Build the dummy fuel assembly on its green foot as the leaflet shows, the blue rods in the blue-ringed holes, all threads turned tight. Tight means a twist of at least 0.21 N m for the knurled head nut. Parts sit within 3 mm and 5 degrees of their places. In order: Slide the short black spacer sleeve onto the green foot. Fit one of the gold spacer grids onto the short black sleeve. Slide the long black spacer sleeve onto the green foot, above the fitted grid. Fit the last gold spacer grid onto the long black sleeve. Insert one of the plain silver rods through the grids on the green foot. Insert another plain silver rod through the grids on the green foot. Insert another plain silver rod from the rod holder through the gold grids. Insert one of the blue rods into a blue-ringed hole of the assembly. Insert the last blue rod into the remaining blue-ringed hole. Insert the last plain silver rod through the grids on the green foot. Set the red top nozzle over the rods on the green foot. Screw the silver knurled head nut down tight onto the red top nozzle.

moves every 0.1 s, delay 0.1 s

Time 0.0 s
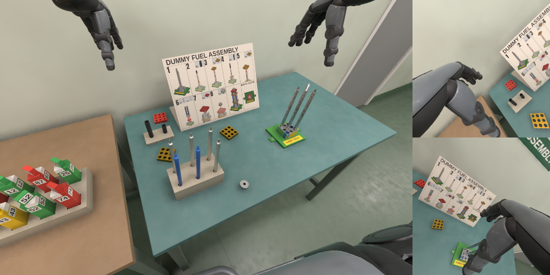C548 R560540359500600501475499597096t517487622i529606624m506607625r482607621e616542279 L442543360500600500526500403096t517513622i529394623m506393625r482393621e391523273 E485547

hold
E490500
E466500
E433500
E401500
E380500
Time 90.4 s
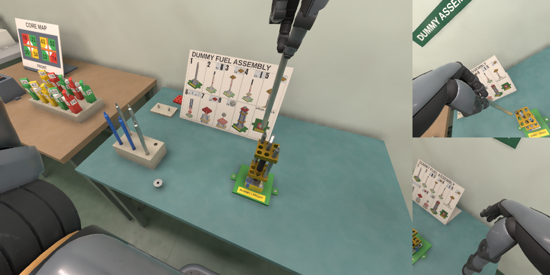C548 R600532312475597506522500598096t517487622i529606623m506607625r482607621e605507197 L534527327502600504471504404001t517463623i524445625m506445624r487458557e436489305 E522547

hold
hold
hold
hold
L500501501499500501500
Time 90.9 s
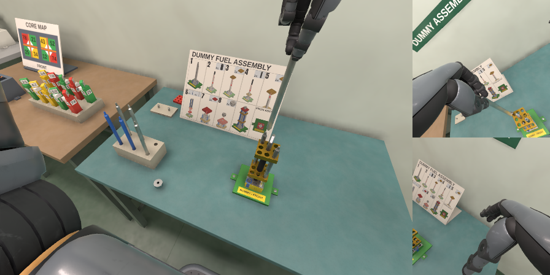C548 R600532312475597506522500598096t517487622i529606623m506607625r482607621e605507197 L535527327503600503469504405001t517463623i524445625m506445624r487458557e437489306 E522547

L500505502498500502500
L499515501
L499526500
L500531500e499504503
L500530500e500503503
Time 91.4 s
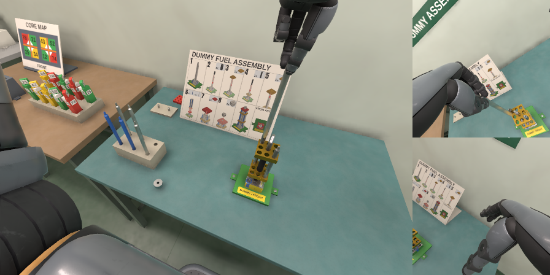C548 R600532312475597506522500598096t517487622i529606623m506607625r482607621e605507197 L535537327501600502469502405001t517463623i524445625m506445624r487458557e437491307 E522547

L500521500e500502503
L500512500
L499507500
L499507500
hold
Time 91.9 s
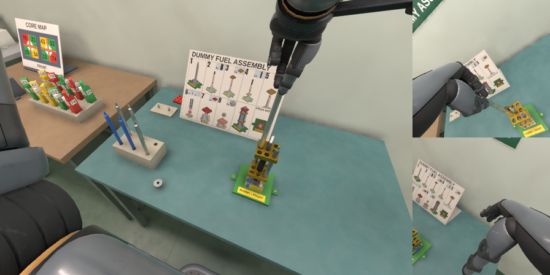C548 R600532312475597506522500598096t517487622i529606623m506607625r482607621e605507197 L535544327501600502469502405001t517463623i524445625m506445624r487458557e437492308 E522547

hold
hold
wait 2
L500503499
L501509499
L501523500
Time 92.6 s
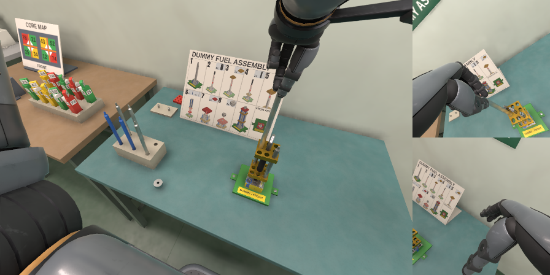C548 R600532312475597506522500598096t517487622i529606623m506607625r482607621e605507197 L535547327501600502469502405001t517463623i524445625m506445624r487458557e438492309 E522547

L500536500
L500542500
L499542500e508505507
L499537500e509504505
L500530499
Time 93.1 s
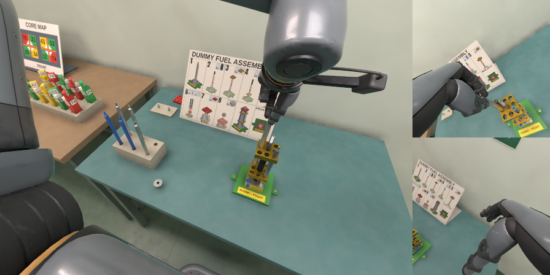C548 R600532312475597506522500598096t517487622i529606623m506607625r482607621e605507197 L535567327501600502469502405001t517463623i524445625m506445624r487458557e441495313 E522547

L500530499
L500531500
L500526500
L499517500
L499508500
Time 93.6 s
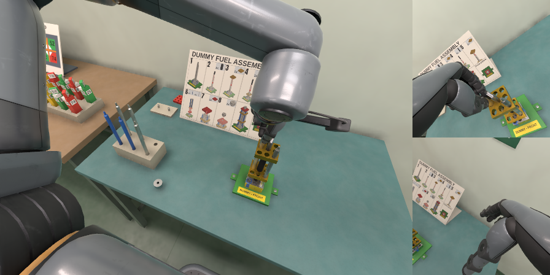C548 R600532312475597506522500598096t517487622i529606623m506607625r482607621e605507197 L535581327501600502469502405001t517463623i524445625m506445624r487458557e446498316 E522547

hold
hold
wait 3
L500499500t500493498i500504499m500504499
L500498500t500501500i500501500m500501500
Li500499500m500499500
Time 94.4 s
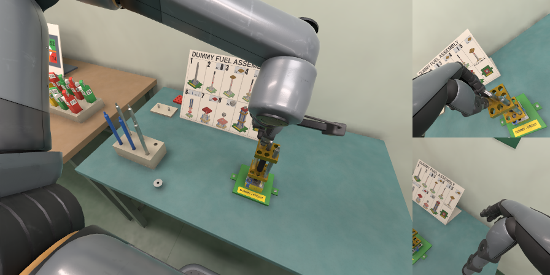C548 R600532312475597506522500598096t517487622i529606623m506607625r482607621e605507197 L535582327501600502469502405002t517463623i524444625m506444625r487458557e446498317 E522547

L500497500t500501500i500498500m500498500
L500487500t500501500i500497500
L497478500t500502500i500497500m500497500
L482479503500497500500t500508499i501491499m500491499r500501504e477495491
L466486507500494500500t500511500i501489500m500488500r500502506e465498490
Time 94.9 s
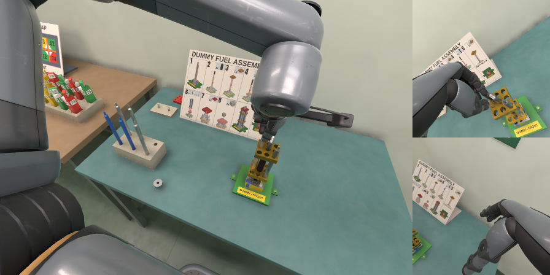C548 R600532312475597506522500598096t517487622i529606623m506607625r482607621e605507197 L534576327501600502469502405007t517466624i525441625m506442625r487458557e443497315 E522547

L455493510499492500500r500502506e456504490
L450498511499492500500m500495500r500501506e452510489
L448501511500491500500r500500504e451514486
L449501511500491500500e452518484
L449501511499491501500e452522481
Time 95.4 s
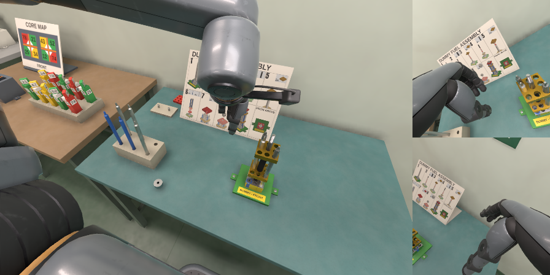C548 R600532312475597506522500598096t517487622i529606623m506607625r482607621e605507197 L509573332502600501484502401029t517476624i526430625m506430624r487460566e415503307 E522547

L449501511499491501500r500500501e454526478
L449501511500491500500e455531474
L449501511500491500500
L449501511500492501500
L449501511500491501500
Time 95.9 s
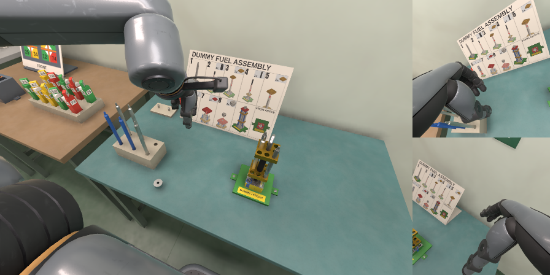C548 R600532312475597506522500598096t517487622i529606623m506607625r482607621e605507197 L481573338502600501500501400030t517477624i526430625m506430624r487460567e391521293 E522547

L449501511499491501500
L449500511499491500500e479539463
L450501512500491500500e484536464
L453505510500492500500e490532467
L466516507500494501500e494520474
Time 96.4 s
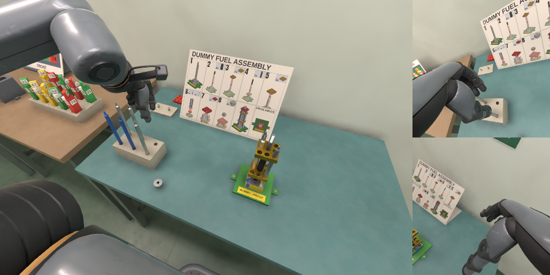C548 R600532312475597506522500598096t517487622i529606623m506607625r482607621e605507197 L454574345503600500517500401030t517477624i526430625m506430624r487460567e380540273 E522547

L482524504500497501500e497511484
L494518502
hold
hold
L500499500
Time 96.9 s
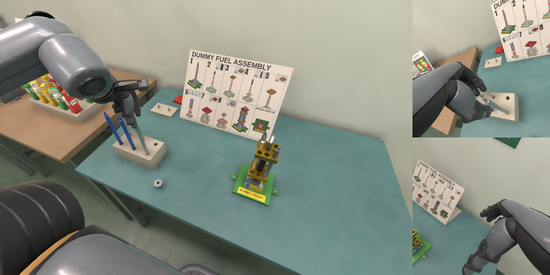C548 R600532312475597506522500598096t517487622i529606623m506607625r482607621e605507197 L447582346502600500520500402030t517477624i526430625m506430624r487460567e379543268 E522547

hold
hold
L499507501t500495500i499506500m500505500
L498515502
L497517502t500495500i499506500m500505500
L498515501t500496500i499506500m500505500
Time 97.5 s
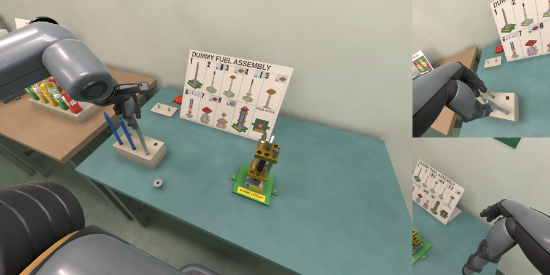C548 R600532312475597506522500598096t517487622i529606623m506607625r482607621e605507197 L446585347502600500520500402021t517473624i525435625m506434624r487460567e379543267 E522547

L499510500t500496500i499506500m500505500
L500506500t500496500i499507500m500505500
L500503500t500496500i499507499m500505500
Lt500495500i499507499m500505500
Lt500495500m500505500
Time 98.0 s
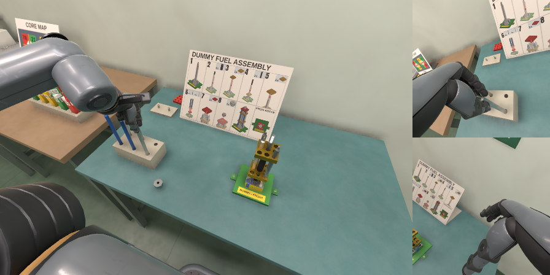C548 R600532312475597506522500598096t517487622i529606623m506607625r482607621e605507197 L446590347502600500520500402007t517467624i524445625m506441625r487460567e379543267 E522547

Lt500499500m500503500
Lt501494498m500502498r500500499
Lt501488496i500504498m500505497r500500497
Lt502484494i500506497m500507496
L500498500r500500497
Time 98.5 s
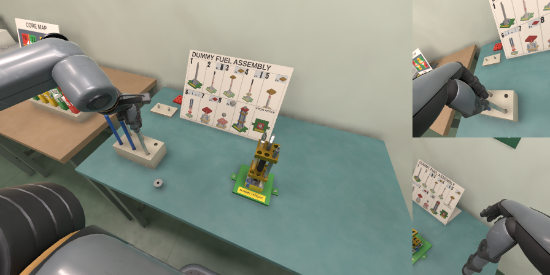C548 R600532312475597506522500598096t517487622i529606623m506607625r482607621e605507197 L446590347502600500520500402001t517464623i524448624m506443624r487460565e379543267 E522547

L500488499t501486495i500506498m500509496r500500497
L501477499i500505499r500500497
L501467500r500500497
L503462500500499500500r500500497
L514463497500497500500
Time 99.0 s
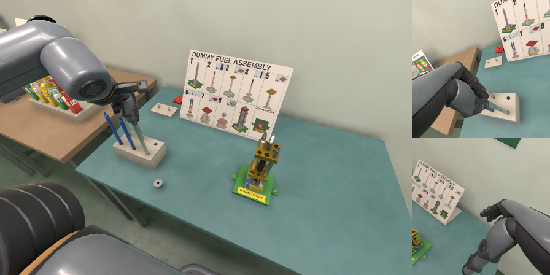C548 R600532312475597506522500598096t517487622i529606623m506607625r482607621e605507197 L446579347502600501521500402000t517463623i524451624m506443625r487460560e379541269 E522547

L528466495500494500500i500503499r500499498
L540471494500492501500
L546475493500491501500
L548476492500490500500i500503498m500510495r500499499
L548476491501490500500
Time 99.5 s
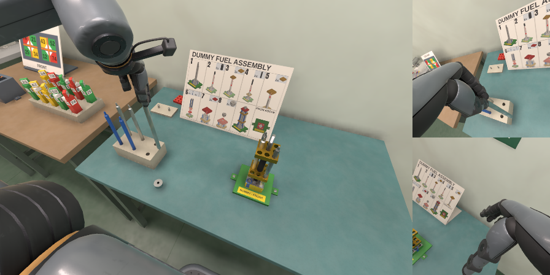C548 R600532312475597506522500598096t517487622i529606623m506607625r482607621e605507197 L464562344501600501533501406000t517463623i524451624m506443625r487459558e390521291 E522547

L548477491501490500500e546453534
L548477491500490500500i500502499r500499499
L547476492501490500500
L548477491500490500500
L548477492500490500500e556470511
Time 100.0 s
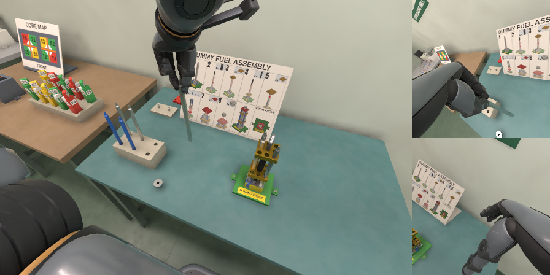C548 R600532312475597506522500598096t517487622i529606623m506607625r482607621e605507197 L490549339500600503551502414000t517463623i524451623m506443625r486457557e417499306 E522547

L547478492500491500500e556468499
L547477491501491500500e556469491
L548476490501490500500e557472485
L547476491501490500500e557480485
L547477492501491500500e557485482
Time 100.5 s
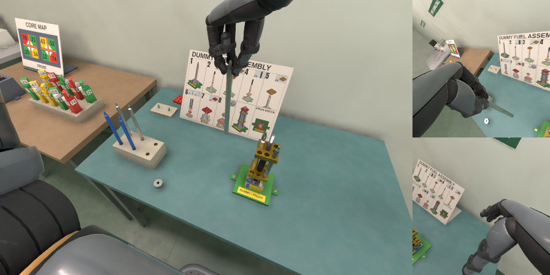C548 R600532312475597506522500598096t517487622i529606623m506607625r482607621e605507197 L516537335499600503566503425000t517463623i524451623m506443625r486457557e448484302 E522547

L547477493501491500500e557492482
L546479492501491500500e556498482
L539487493500492500500e548502483
L530495495500494500500e537505489
L516499498501497499500
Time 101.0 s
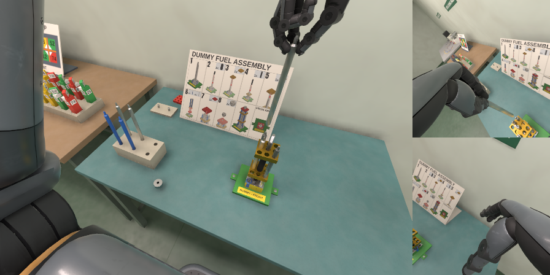C548 R600532312475597506522500598096t517487622i529606623m506607625r482607621e605507198 L539527331497600504578504437000t517463623i524451623m506443625r486457557e475483293 E522547

hold
L499500500500500499500
hold
L500500500
L501501502499500502500
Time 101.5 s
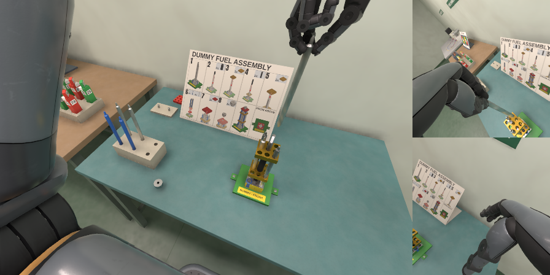C548 R600532312475597506522500598096t517487622i529606623m506607625r482607621e605507197 L542527330498600504579504439000t517463623i524451623m506443625r486457557e477484293 E522547

L501504503497499503500
L500516503t500488496m500511495
L499527501499500501500
L499531500e500503504
L499530500
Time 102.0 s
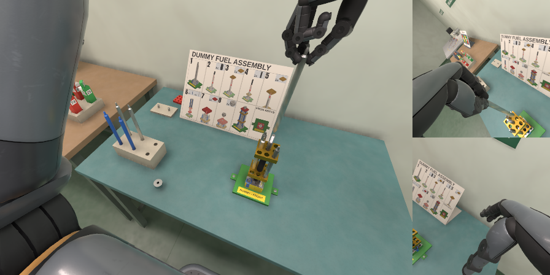C548 R600532312475597506522500598096t517487622i529606623m506607625r482607621e605507197 L542535331495600501579505439000t517463623i524451623m506443625r486457557e478486295 E522547

L500521499
L500512499
L500507500
L499506500
L500504500
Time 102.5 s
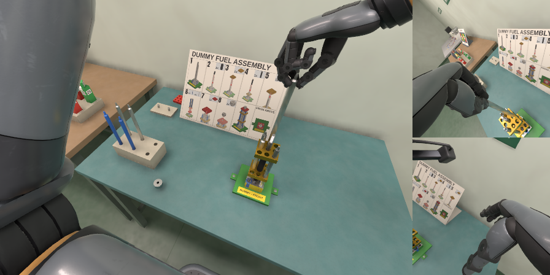C548 R600532312475597506522500598096t517487622i529606623m506607625r482607621e605507197 L542544331495600501579505439000t517463623i524451623m506443625r486457557e478487297 E522547

Li500501500m500512494
L500500500
hold
hold
L500503500500500501500
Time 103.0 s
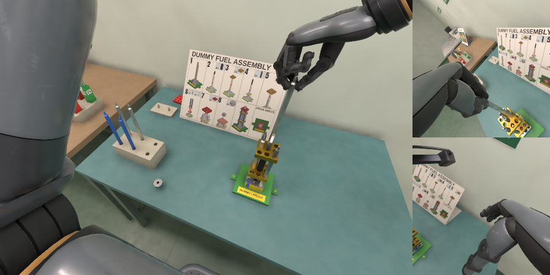C548 R600532312475597506522500598096t517487622i529606623m506607625r482607621e605507197 L542545331495600501579505439000t517463623i524450624m506443625r486457557e478487297 E522547

L500509500500499501500
L500523500500493501500
L500536500500486500500
L500542501500483500500
L499542501500483500500e515517510
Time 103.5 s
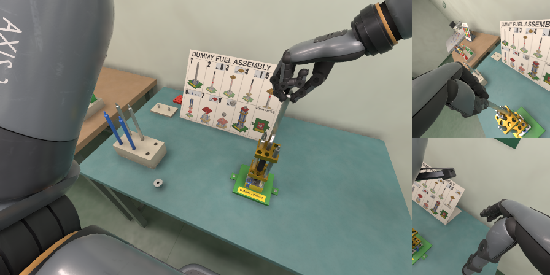C548 R600532312475597506522500598096t517487622i529606623m506607625r482607621e605507197 L542556331494600501587506450000t517463623i524450624m506443625r486457557e483493301 E522547

L499536500500487500500
L499530500500492500500
L499530500500495500500
L499531500500495499500
L500525500
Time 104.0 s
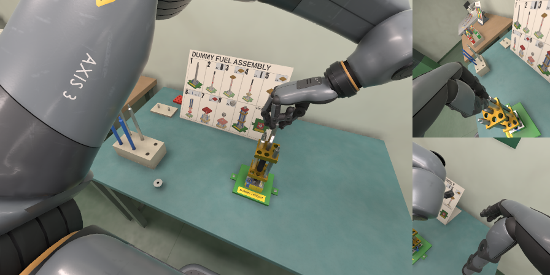C548 R600532312475597506522500598096t517487622i529606623m506607625r482607621e605507197 L541576331493600499594506467000t517463623i524450624m506443625r486457557e488501306 E522547

L500516500500499500500
L500507500
L499503501
Lt500490497i500499500m500510495
Lt500491497m500509495
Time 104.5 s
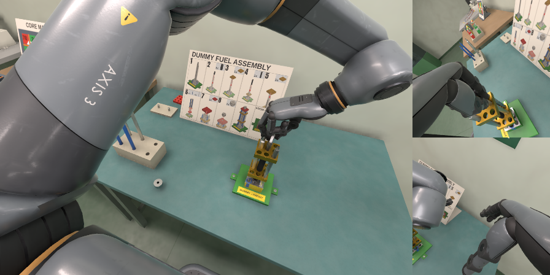C548 R600532312475597506522500598096t517487622i529606623m506607625r482607621e605507198 L541582331494600499595506470000t517463623i524450624m506443625r486457557e489503307 E522547

Lt500494498m500506497
L500499501t500498499m500502499
L500498501t500501500m500499500
Lt500501500i500499500
L500496501t500501500i500498500m500498500
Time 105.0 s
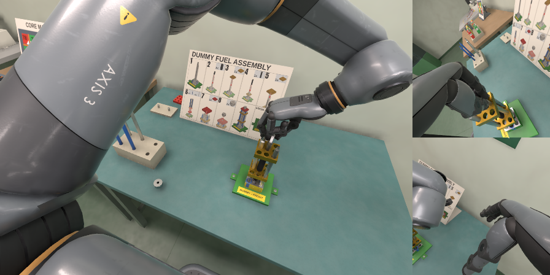C548 R600532312475597506522500598096t517487622i529606623m506607625r482607621e605507197 L541582331494600499595506470002t517465623i524450623m506441625r486457557e489503307 E522547

L500486500t500502500i500497500m500498500
L497473501500499500500t500506500i501491501m500494500r500501502
L482469505500493500500t500512500i501484501m500489500r500501505e483483497
L466471510501487500500t500510500i501484501r500502506
L454479514501483499500r500502506
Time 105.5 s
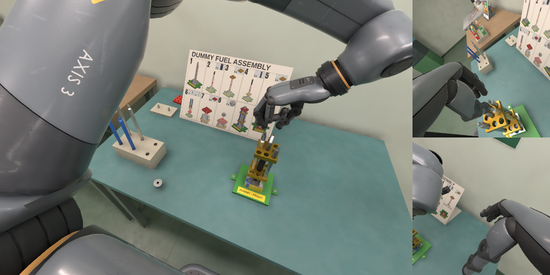C548 R600532312475597506522500598096t517487622i529606623m506607625r482607621e605507198 L536571333494600499597506476021t517473623i525438624m506433625r487458560e485498306 E522547

L449488517501482499500t500502500r500501505
L447495518500481500500e461491508
L447499517500481500500r500500502e462494506
L447502517501481500500e461497506
L446505517501481500500r500500501e461500506
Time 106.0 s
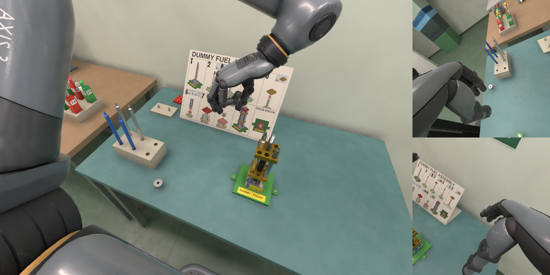C548 R600532312475597506522500598096t517487622i529606623m506607625r482607621e605507197 L506567342496600499599504514030t516477623i526430625m506429625r487460566e460492310 E522547

L446505517501481500500e462502504
L446505518501481500500e459508506
L446505518501481500500e456514508
L446506517500481500500e454519508
L447505517501481500500e457519504
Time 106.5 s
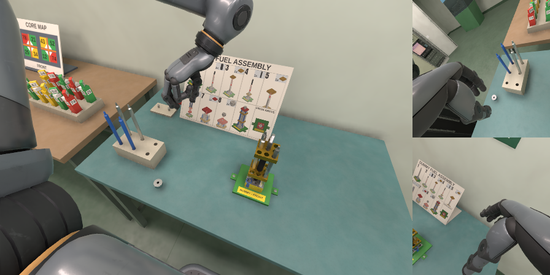C548 R600532312475597506522500598096t517487622i529606623m506607625r482607621e605507197 L477570352497600499588502548030t516477623i526430625m506429625r487460567e436497313 E522547

L446505518501481500500e459520502
L446505518501481500500e464518498
L447506517501481500500e467519497
L448506516501481500500e471520497
L451508516501482500500
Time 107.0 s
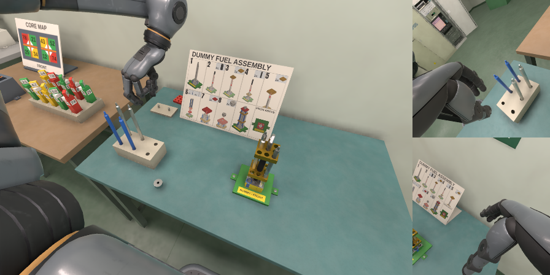C548 R600532312475597506522500598096t517487622i529606623m506607625r482607621e605507197 L448573361498600500565501576030t516477623i526430625m506429625r487460567e417508313 E522547

L464518512501487500500e484517500
L479526507501493500500e490516503
L491519503
hold
hold
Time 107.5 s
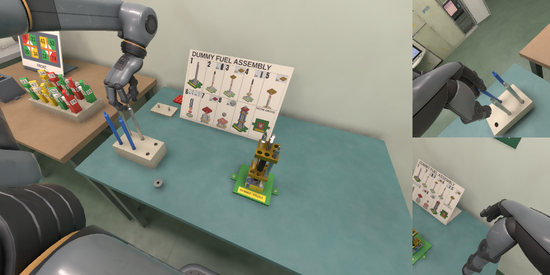C548 R600532312475597506522500598096t517487622i529606623m506607625r482607621e605507197 L437581365499600501554500584030t516477623i526430625m506429625r487460567e412513313 E522547

hold
hold
hold
L496500506
L492500510
L493500508
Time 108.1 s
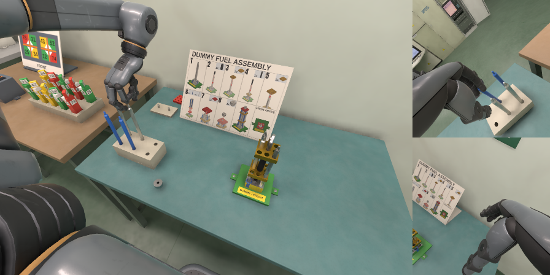C548 R600532312475597506522500598096t517487622i529606623m506607625r482607621e605507197 L436581367498600501555500584030t516477623i526430625m506429625r487460567e412514314 E522547

hold
hold
hold
L500507500t500498500i500502500m500503500
L500515500t500496500i500505500m500505500
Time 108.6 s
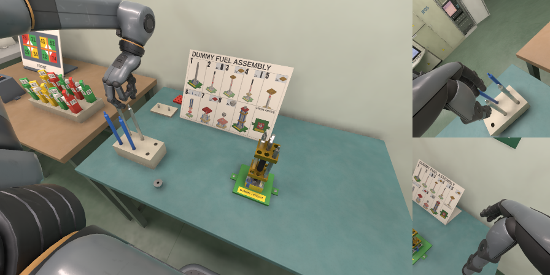C548 R600532312475597506522500598096t517487622i529606623m506607625r482607621e605507197 L435581368499600501555500584030t516477623i526430625m506429625r487460567e412514314 E522547

L499518500m500505500
L499515500t500496500i500505500m500506500
L500510500t500497500i500505500m500505500e498506502
L501506500t500497501i500505500m500506500e497507502
Lt500497501i500505500m500506500
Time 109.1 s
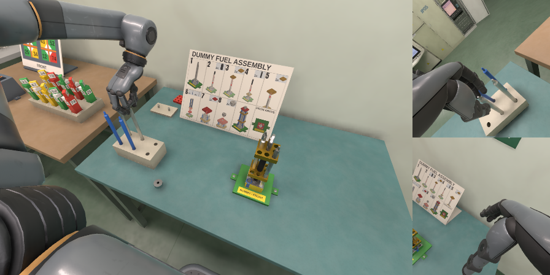C548 R600532312475597506522500598096t517487622i529606623m506607625r482607621e605507197 L434589368499600501555500584018t517472623i525437625m506437625r487460567e412516315 E522547

Lt500496500i500505500m500506500
Lt500494500i500505500m500506500
Lt500494500i500505500m500506500
Lt500499500i499505500m500501500
Lt500496498i500501499m500503498
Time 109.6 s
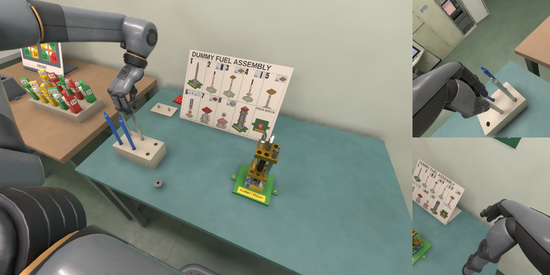C548 R600532312475597506522500598096t517487622i529606623m506607625r482607621e605507197 L434589368498600501555500584005t517467624i524445625m506445626r487460567e412518316 E522547

Lt501490496i500503498m500505496r500500498
L500499499t501487496i500503498m500507497r500500497
L503491496m500506497
L505481493r500500497
L504471493t501490497i500504499m500507497r500500497
